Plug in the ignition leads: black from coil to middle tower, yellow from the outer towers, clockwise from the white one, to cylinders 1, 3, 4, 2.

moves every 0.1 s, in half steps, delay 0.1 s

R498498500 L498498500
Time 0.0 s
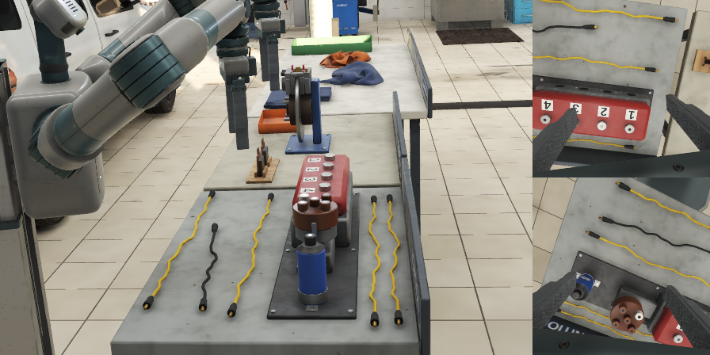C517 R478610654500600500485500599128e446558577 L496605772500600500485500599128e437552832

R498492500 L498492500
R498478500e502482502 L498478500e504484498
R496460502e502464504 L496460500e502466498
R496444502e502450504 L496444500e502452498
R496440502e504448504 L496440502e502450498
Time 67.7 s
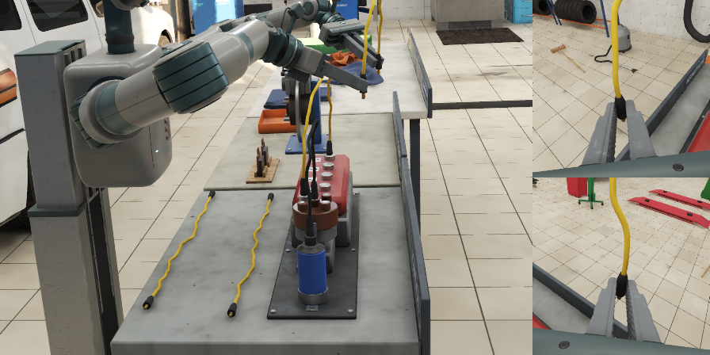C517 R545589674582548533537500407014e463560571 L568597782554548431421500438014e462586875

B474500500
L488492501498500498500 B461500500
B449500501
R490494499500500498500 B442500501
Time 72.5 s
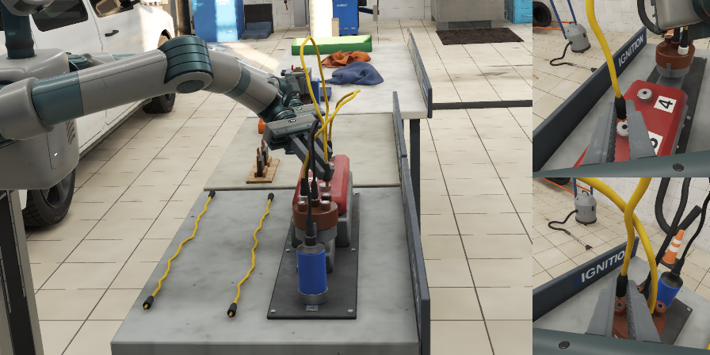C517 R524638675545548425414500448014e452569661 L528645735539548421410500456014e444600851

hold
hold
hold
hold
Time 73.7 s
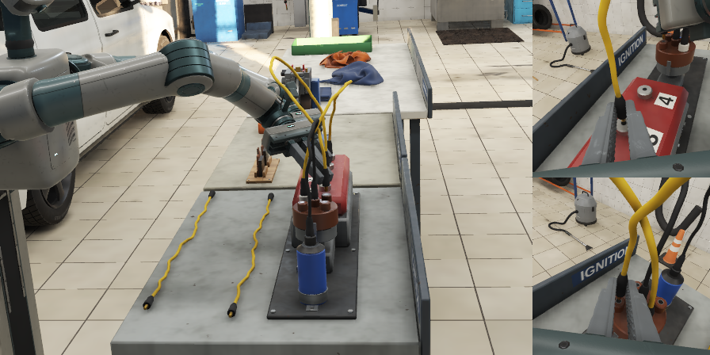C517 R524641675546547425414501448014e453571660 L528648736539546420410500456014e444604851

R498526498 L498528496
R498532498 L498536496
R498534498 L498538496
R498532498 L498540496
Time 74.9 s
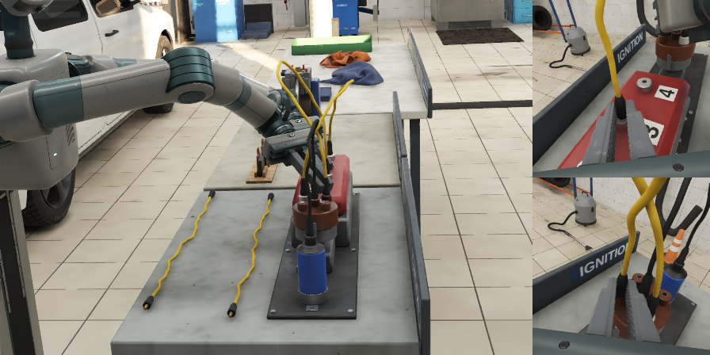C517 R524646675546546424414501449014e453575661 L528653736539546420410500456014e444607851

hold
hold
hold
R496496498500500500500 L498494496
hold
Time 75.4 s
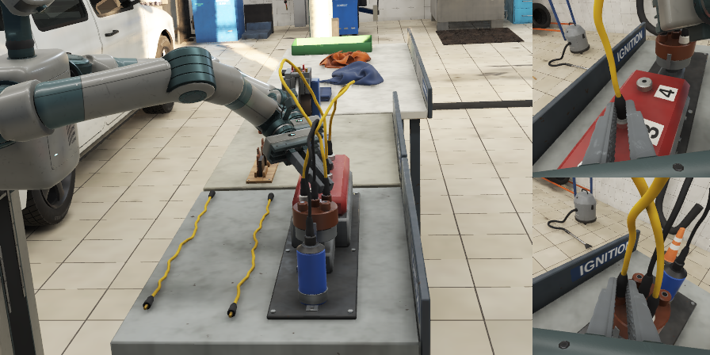C517 R524646675545547424414500449014e453575661 L528653736539546420410500456014e444607851

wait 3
R496496498500500500514 L498494496500500498514
hold
R496500498
hold
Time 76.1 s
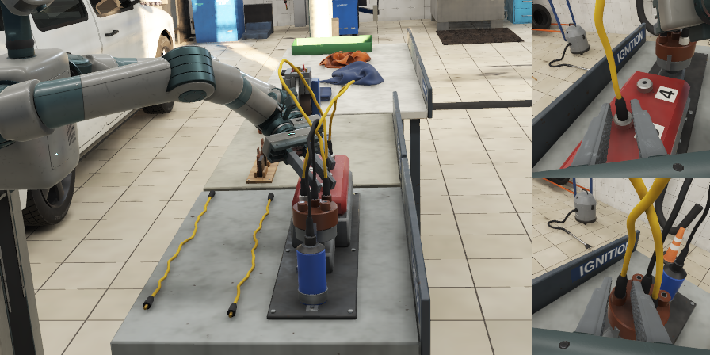C517 R523645675546547424414500449028e453574661 L528652735539546420410500456028e444607851

R494500505 L496500502
R486492520 L491496511500500502500
R470486537 L484492522
R449482554 L477488533
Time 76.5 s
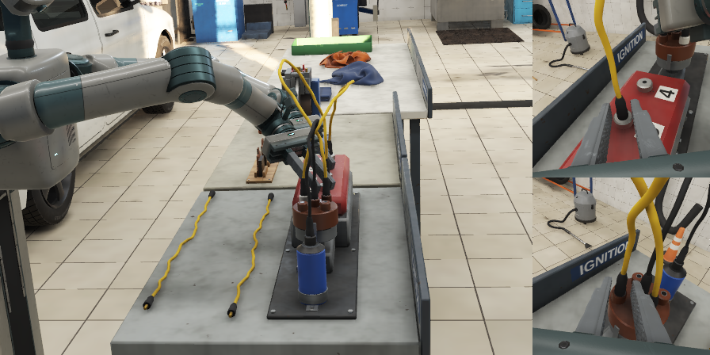C517 R523645677545547424414500449028e453574662 L527652736539546420410500456028e443607852

R433486549499494506500 L470488543506502501500
R422494526496478523500 L465490550520506502500
R421506496492464539500 L459494553533510505500
R424514470489456549500 L455498553541512506500
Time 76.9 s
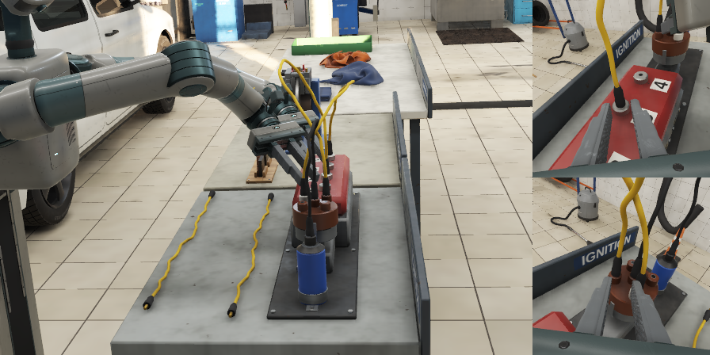C517 R512644684548549427418494442028e452570661 L523651744537551422409502458028e438602857

R429520455490452553500 L454504555545512507500
R432522451490450555500 L454508557545512509500
R436524447490450555500 L454510557545512509500
R438526444488450556500e472468410 L452514555547512509500
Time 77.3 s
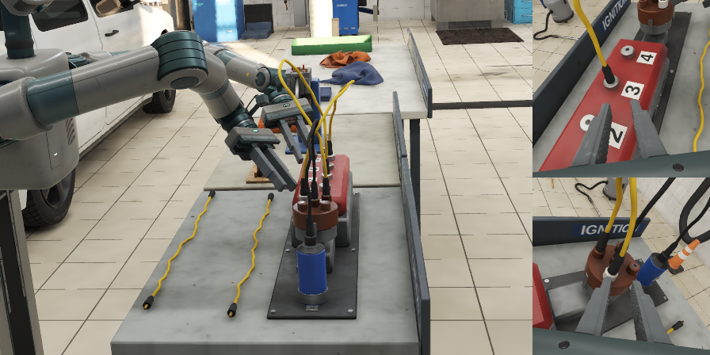C517 R501646679550558436440471426028e450565649 L516651752530568433407507465028e437595859

R439526442488452554500 L452516555547512507500e509454489
R441526442488452554500 L451516554547512507500e511458487
R443526442490452553500 L453516553545512507500e510460485
R445526440490450555500 L453518553545512509500
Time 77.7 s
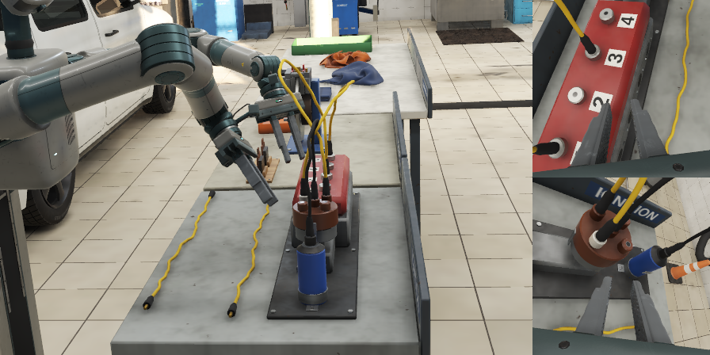C517 R492651669548570446476451416028e445559635 L508654762523585452404511474028e437587859

R447528439490450555500 L453520553545512509500
R447528439490450553500 L453520553547512509500
R449530439490450553500 L453522553547514507500
R449532439490450553500 L457524553547514507500
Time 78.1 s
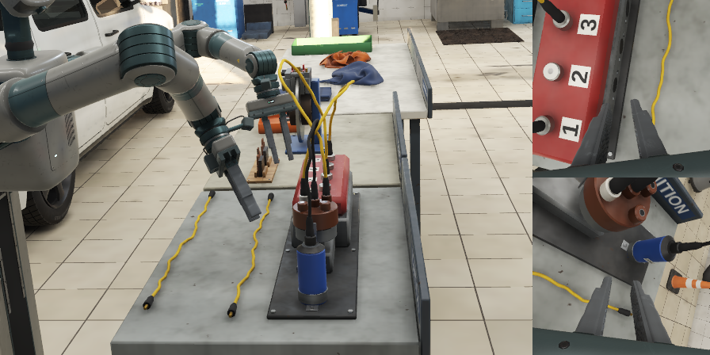C517 R482657658537581455523445420028e437558617 L500658773515596477402512485028e439581856

R453534439488450554500e473516439 L457528551545512507500
R453536439488450554500e477534438 L459530551545512509500
R457538438488450554500e480536444 L461530550545512507500
R459542438490450553500e483536456 L463534552547512507500
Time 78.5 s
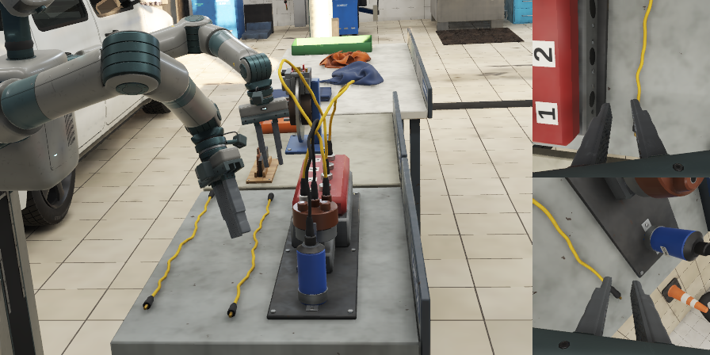C517 R475662649525587458557451434028e433560609 L494663781511599499401511494028e442578852

R465542439490450553500e488550459 L467538550547512507500
R470548441488450554500e494556466 L473544549547512507500
R476550444488452554500 L482548542545512507500
R487554451489454549500e512558495 L493550533541510508500
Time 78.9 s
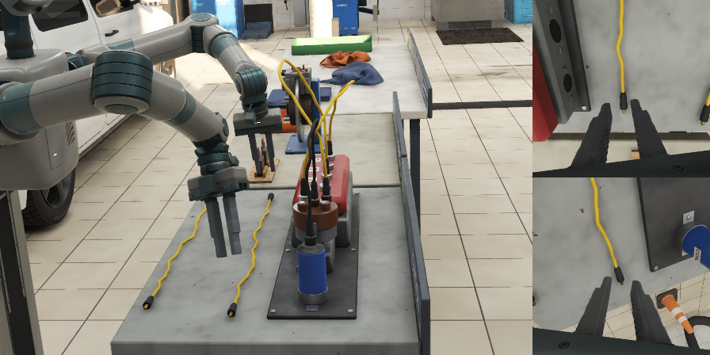C517 R469669639509590457586471458028e430567601 L488669789508597525400507504028e447577845

R496550460491460543500e514562499 L501546526535510506500
R503544472494466535500 L508542517531508505500
R508536481495476525500 L511534509523506504500
R511528491 L512526503
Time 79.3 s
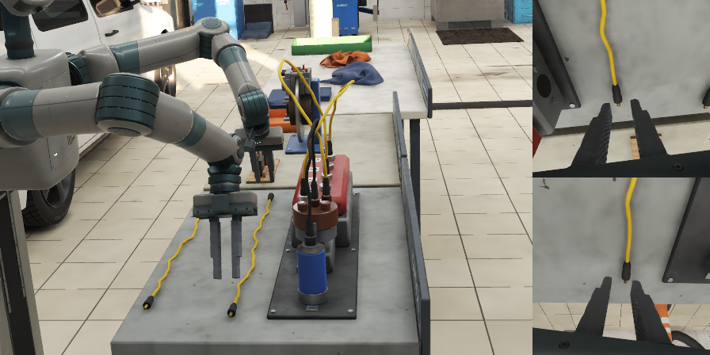C517 R468678631496588453598494482028e432577600 L488678794506589545401501511028e454580835

R510520495 L508518501
R506510499498498500500 L506510501
R502502500
hold
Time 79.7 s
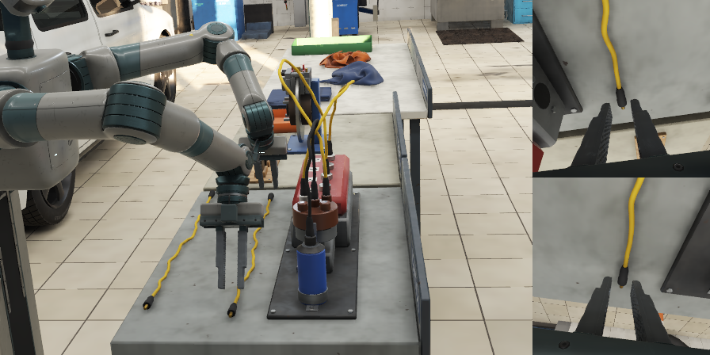C517 R470682630494587451599500487028e434580602 L490682795506587550401499512028e457583830

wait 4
R498498502 L498498502
hold
hold
hold
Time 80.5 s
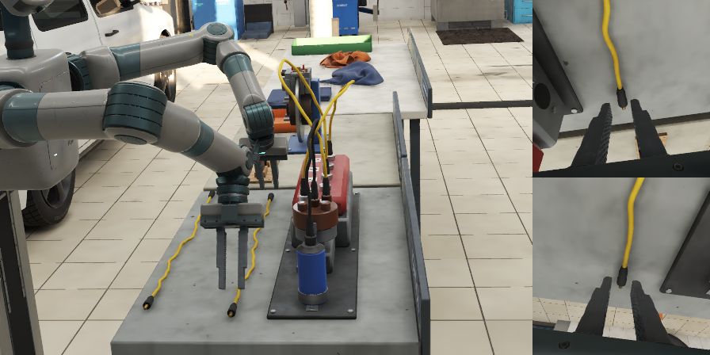C517 R470683630494587451599500488028e434580602 L490682795506587550401500512028e457583831

R499512492 L497514506
R498526484 L498528514
R498536478 L498540520502500498500
R498536478500498502500 L500538520
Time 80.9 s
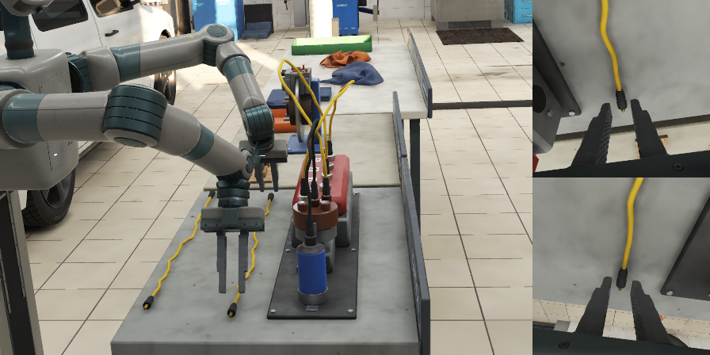C517 R470685629494587451599500488028e434581602 L490685796506586550401500512028e457585831

R498530480 L500532518
R496526482e495532488 L498524516
R497518488e493532487 L499518512
R497514492e493532487 L499512508e502506498
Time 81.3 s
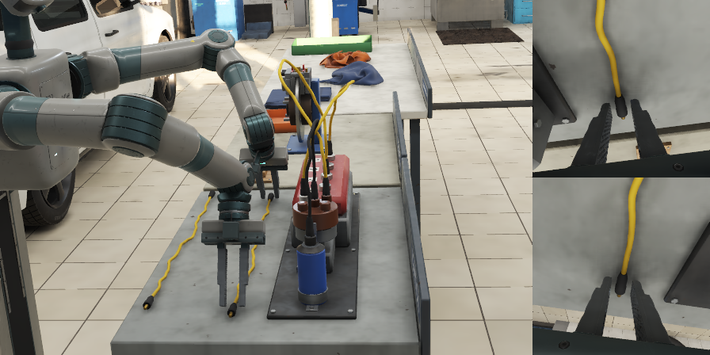C517 R470691625494587451599501488028e433587599 L491691800507586550401500512028e457589833

Re495522492 Le502502498
R498502498
hold
hold
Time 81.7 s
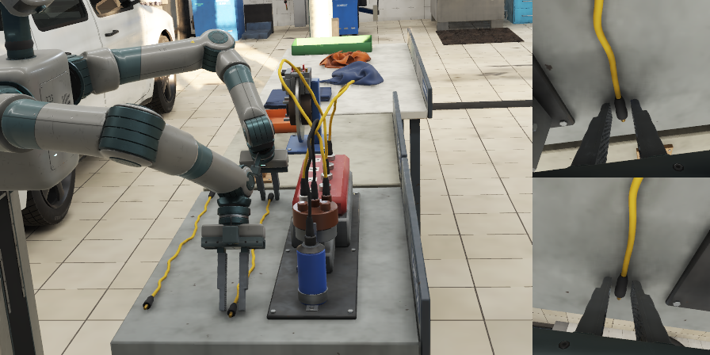C517 R470692625494587451599501489028e432589598 L491692800507586550401501512028e457589833

hold
hold
R498498500500500498472 L500498500500500500472
hold
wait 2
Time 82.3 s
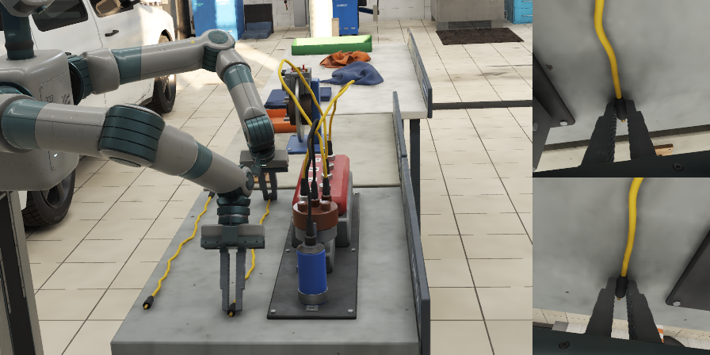C517 R470692625494587450599500489015e432589598 L491692800507586550401500512015e457589832

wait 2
R498482500502500500500 L496482498498500500500
R498464500504502500500 L496462496496498498500
R496442502513506495500 L493434491485494494500
R493428507525510487500 L488416483473486489500
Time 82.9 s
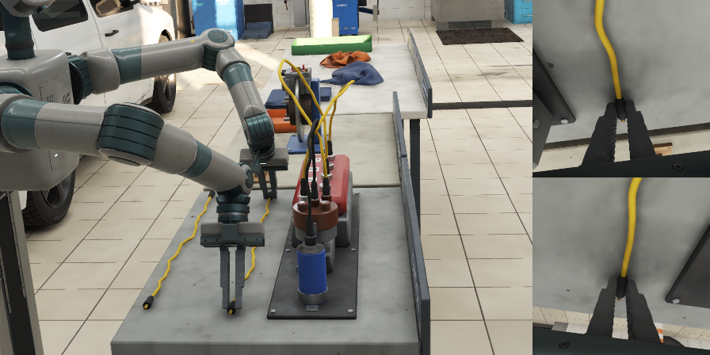C517 R470690625494587451599500488014e432588597 L491690800507587550401501512014e456587833

R489414511536514482500 L483400470460480486500e448452574
R490404517544516479500 L481392452454476483500e442454577
R490400521548518477500 L483390431450474481500e447460564
R495398527550518477500 L487398415448474479500e453470551
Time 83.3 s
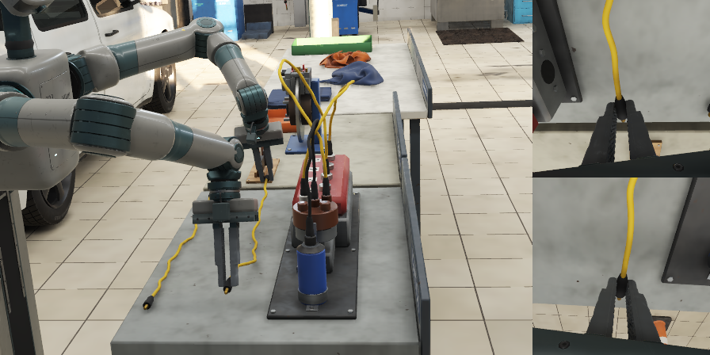C517 R468675627501596471598493479014e416579582 L488672794511595529401512499014e445578848

R503398532552518476500 L497408400448474479500e467478534
R514396535554518476500 L506418389446474480500e478488522
R528400539554518474500 L515428380444472480500e489496511
R542404540554518474500 L523438373443472478500
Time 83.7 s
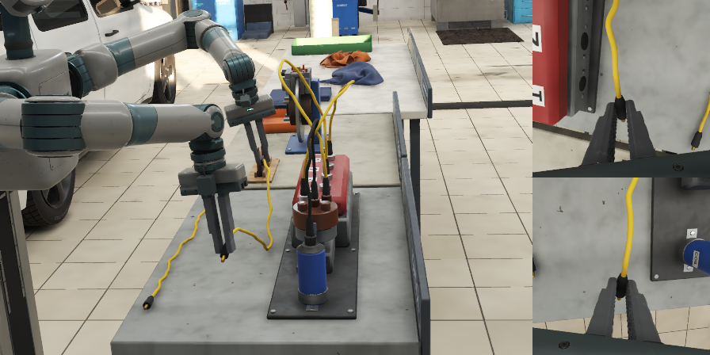C517 R469660632512599496594488468014e403577573 L488658780519598506404519481014e441575852

R557414542554518474500 L530448370443472478500
R571422543554520474500 L536454367443474476500
R581436544554520474500 L544460369443474476500
R589446543553520472500e489526491 L548464370441474476500e527538473
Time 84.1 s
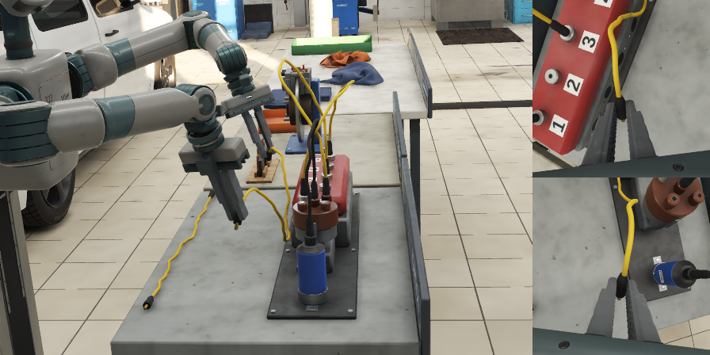C517 R478645639527593524588487454014e394579568 L493649758532592479411522459014e442576852

R593458544553518472500e500530496 L555472371441474478500
R595468544551518472500 L561476375443474478500
R597480544551518472500 L572484382443474476500
R597490546551520472500 L581490391445474476500
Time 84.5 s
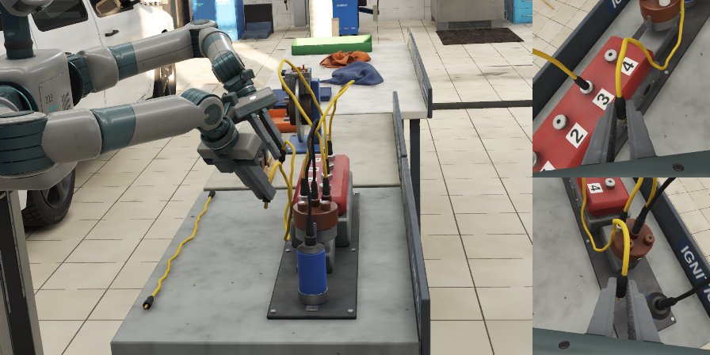C517 R496636647545574549579491439014e394585567 L503643734550574456424514437014e449586844

R596500550550518475500 L590500404447474478500e535614448
R592504554544516477500 L592506420451476479500e528616445
R582506556530512483500 L574510444466484486500
R568508553 L551510466481490490500
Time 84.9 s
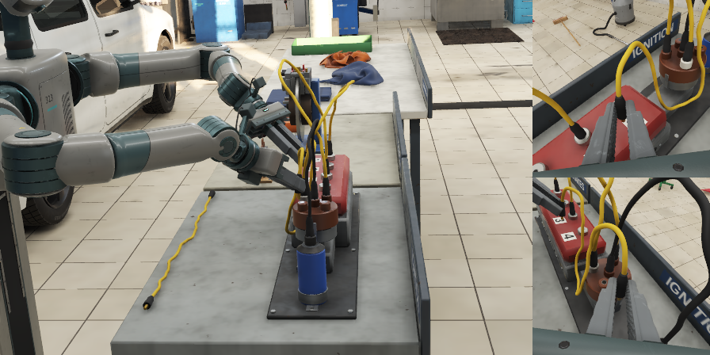C517 R510636654558554560573498431014e398592569 L517643719563555446434503425014e454600838

R549506547 L528506483493496495500
R534504537 L515504490
R520500522
R507500511 L502500496
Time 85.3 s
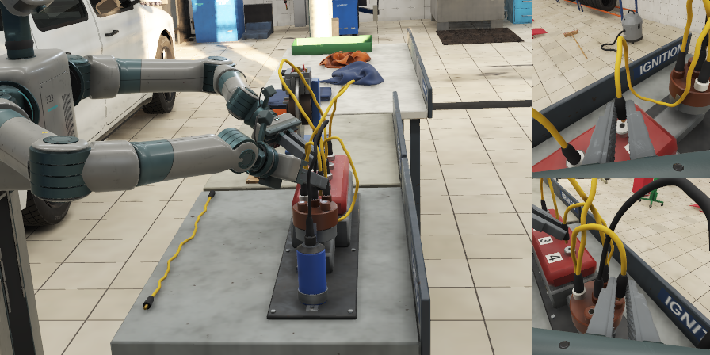C517 R521637661562548562570500429014e407596574 L524645714568548445437500422014e455607833

hold
hold
L498498502
hold
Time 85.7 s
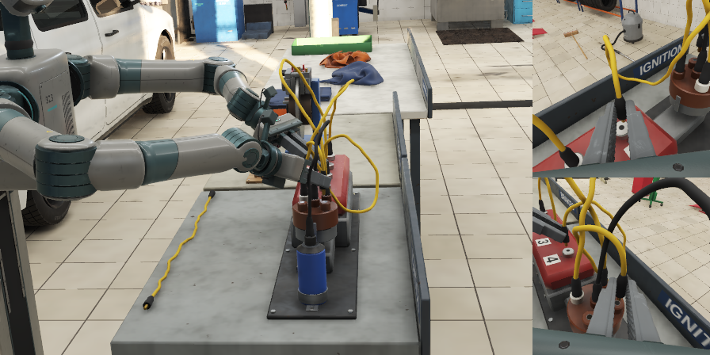C517 R522638662562547562570500429014e408596575 L524645713568548445437500422014e456607833

hold
hold
R498498504 L498498504
hold
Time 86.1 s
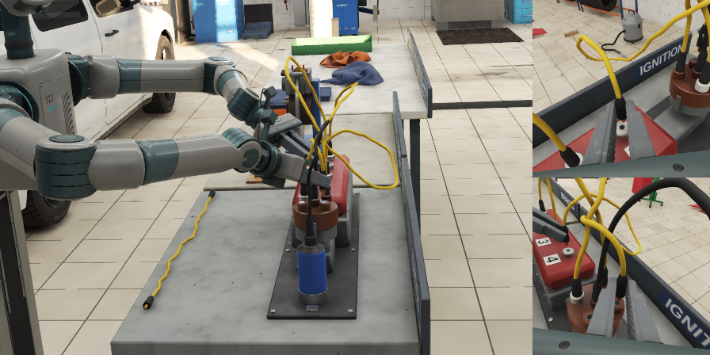C517 R522638662562548562570500429014e408596575 L524645713568548445437500422014e456607833

hold
hold
hold
hold
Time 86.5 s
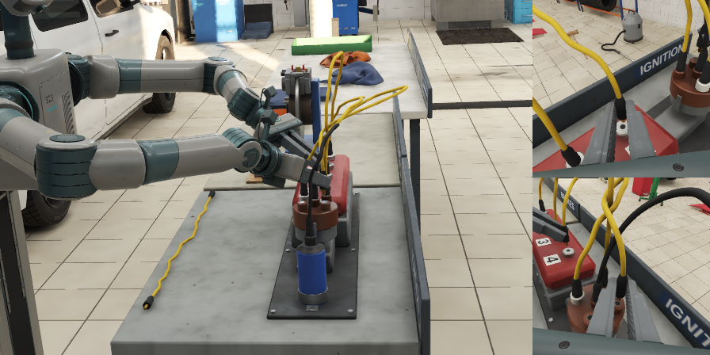C517 R522638663562548562570500429014e408595575 L525645714568548445437500422014e456607833

hold
hold
R500506504504500498500 L502510502498500498500
R503514506508500495500 L504520504
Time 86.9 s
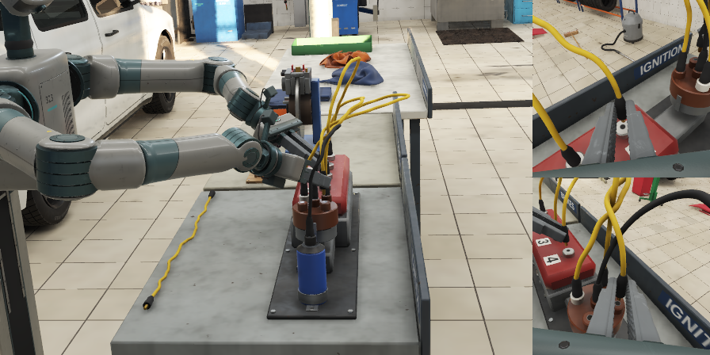C517 R522638663562548562570500429014e408595575 L525645714568548445437500422014e456607833

R503520506 L504524504
R500520504 L502520504
R498520502 L498518502
R496522502 L498522502
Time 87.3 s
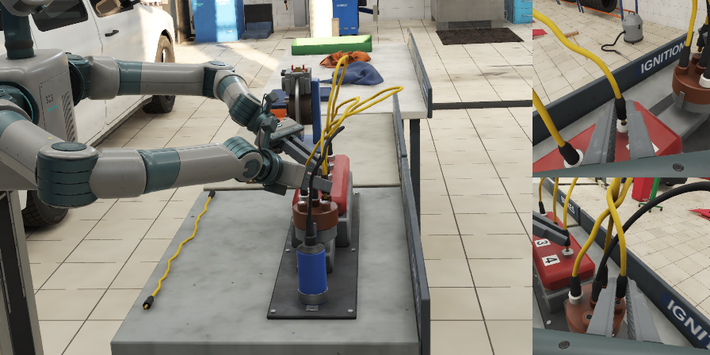C517 R522641663563544564571501429014e408599575 L525649714568548444437500422014e455610833

R496530502 L498528500e498520498
R498536502 L498536500e498520498
R498542502 L500540500500500500500
R498540502 L500538500
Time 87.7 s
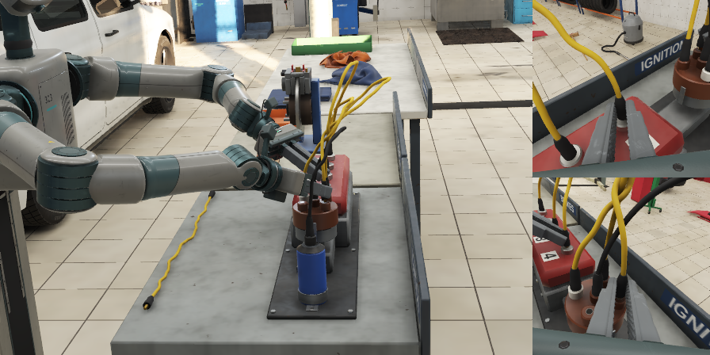C517 R522644663564543564570500429014e408602575 L525652714569546444437500422014e454613833

L500538500
L500528500
R500516502 L500518500
R500506502e511484505 L500508500
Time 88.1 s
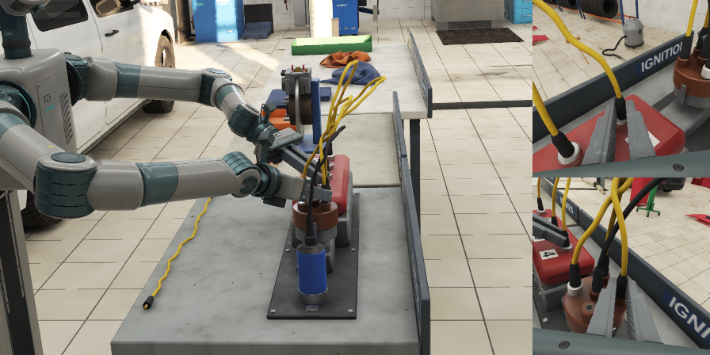C517 R522646663565541564570500429014e408604576 L525653714570544443437500422014e454616833

R498496502 L500500500
R498490502 L500494500
hold
hold
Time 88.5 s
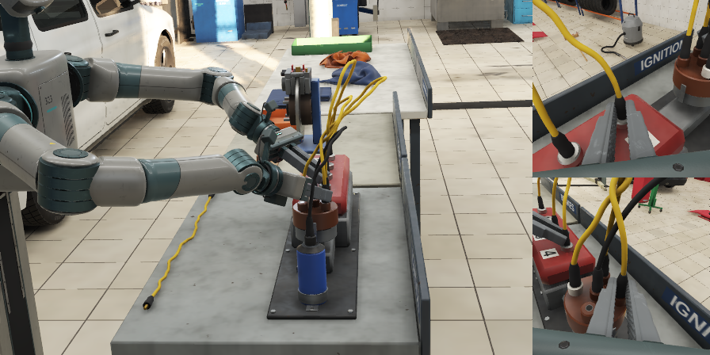C517 R522646663563544564571501429014e408601575 L525653714568547444437499423014e454614833

hold
R496496502 L496496500
hold
hold
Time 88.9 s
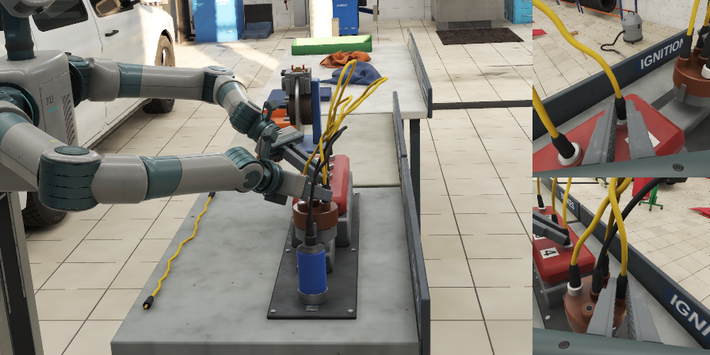C517 R522646663563545563571501429014e408601575 L525653714568547444437499423014e454614833

hold
R496496502500500500514 L496496500500500500514
hold
hold
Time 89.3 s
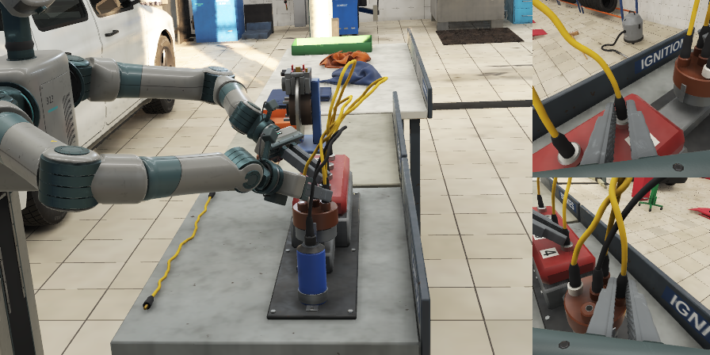C517 R522646663563545563570501429014e408601575 L525652714568547444437500422028e454614833

hold
hold
hold
R494500501
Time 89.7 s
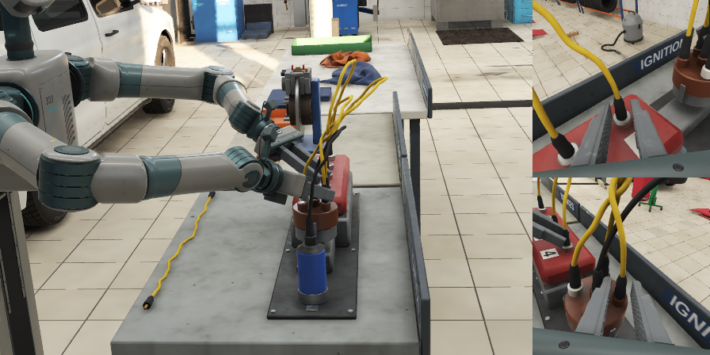C517 R522645663563544563570501429028e408601575 L525652714568547444437500422028e454614833

R487496491 L495498507
R476492478 L487496513498502500500
R454486461 L474490523
R432482449 L461486534502502500500
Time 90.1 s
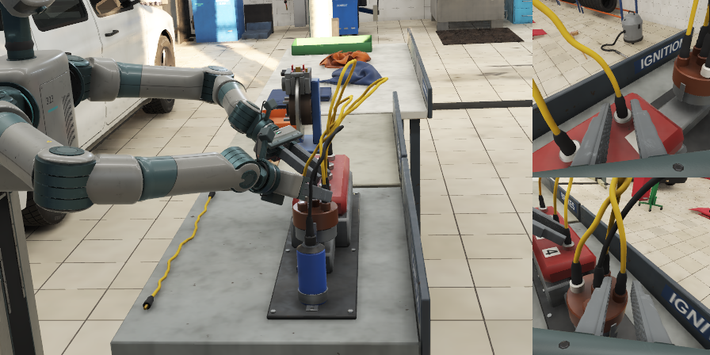C517 R520645661563545563570501429028e407600574 L524652715568547444437499423028e454614834

R410488447487494507500 L442488557515508504500
R396496451469488515500 L422492581534516512500e474408561
R389506462454484523500 L411500604546524519500e469378564
R384516470448482526500e481458492 L404508615555526522500e462372562
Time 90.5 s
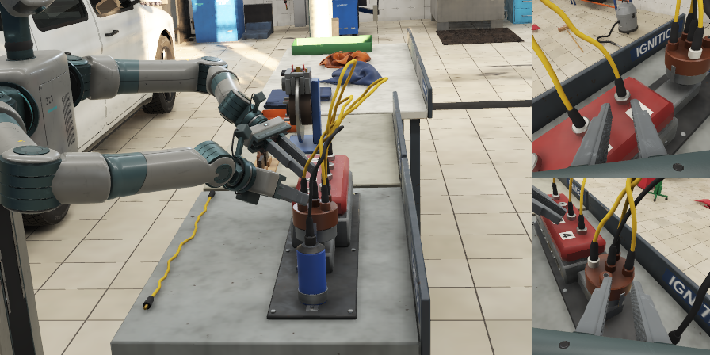C517 R505643652559553561573498432028e395597567 L514651725563555446432505427028e450608842

R383524478445480528500e485448496 L402516619557528524500e460386557
R381532483445480528500e496450500 L400520619557528524500e461404544
R380534485445480528500e509448507 L400524621559530524500e462420536
R378536487443482528500 L401524623559530526500e467434528
